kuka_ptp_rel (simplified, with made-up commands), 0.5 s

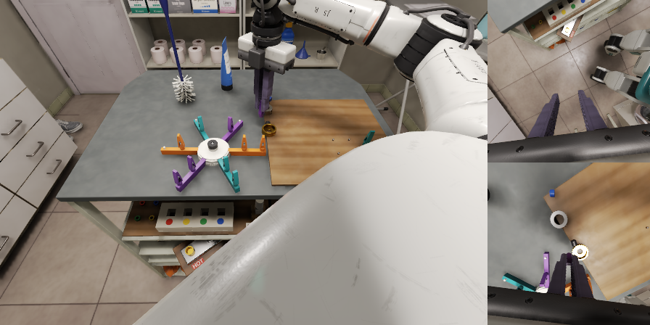R joints 83 67 -73 89 -93 100 -77, 469 -431 93, -1 0 -100, -99 -15 1, 10. L joints 101 48 -78 120 107 -103 14, 359 180 177, 0 0 -100, -88 -48 0, 40. Torso joints 369. Base. Head -42 50. Camera 127 -52 454, 47 -43 -77, -67 -74 0

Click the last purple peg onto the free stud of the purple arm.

R: PTP_REL {A1 -0.31, A2 -10.58, A3 -0.15, A4 -9.98, A5 -3.00, A6 -0.98, A7 -6.73}
R: GRIP(0.0)
L: PTP_REL {A1 -0.71, A2 0.23, A3 -0.42, A4 0.63, A5 -0.84, A6 0.66, A7 0.10}
SET_torso({t1 6.9})
